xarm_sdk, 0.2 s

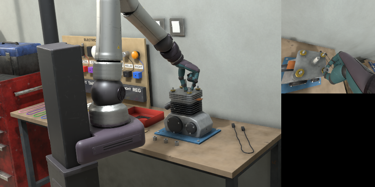R 492 103 1022, -1 2 -100, 97 -25 -1, 4, tips 15 34 124, 16 60 125, 7 45 63, -11 43 56, -22 42 51. Base. Camera -523 -1169 1451, 50 82 -26, 84 -54 -7
arm.set_servo_cartesian([492.1, 103.4, 1022.2, -179.3, -0.7, 75.5])
arm.set_gripper_position(33)
arm.move_thumb(15.3, 33.7, 123.6)
arm.move_index(15.6, 60.1, 124.6)
arm.move_middle(6.7, 45.0, 63.0)
arm.move_ring(-10.5, 42.5, 55.9)
arm.move_little(-22.1, 42.1, 50.8)
base.move(0.0, 0.0, 0.0)

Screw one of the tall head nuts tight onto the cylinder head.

arm.set_servo_cartesian([492.8, 103.2, 1022.7, -180.1, 0.1, 44.0])
arm.set_gripper_position(0)
arm.move_thumb(18.6, 50.9, 117.6)
arm.move_index(18.3, 44.0, 118.6)
arm.move_middle(6.7, 45.1, 63.1)
arm.move_ring(-10.7, 42.8, 55.6)
arm.move_little(-21.5, 41.6, 51.1)
base.move(-0.1, 0.1, 0.0)
